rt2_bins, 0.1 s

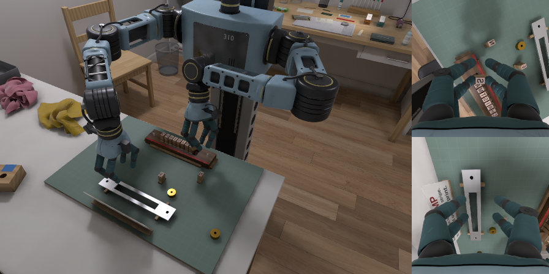R 572 -73 87, 0 0 -100, -100 1 0, 46, tips 19 -32 131, 19 31 131, -19 31 131, -19 -31 131. L 382 77 100, 26 20 -94, 88 -46 15, 14, tips 19 15 131, 19 -15 131, -19 -16 131, -19 16 131. Base. Camera 915 352 659, -67 -32 -66, -46 89 4

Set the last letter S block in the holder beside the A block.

0 128 128 128 128 128 128 149 128 128 128 128 128 128 128 128 128 128 128 128 124 129 127 128 127 148 222 128 128 128 128 128 128 128 128 128 128 128 128 128 128 128
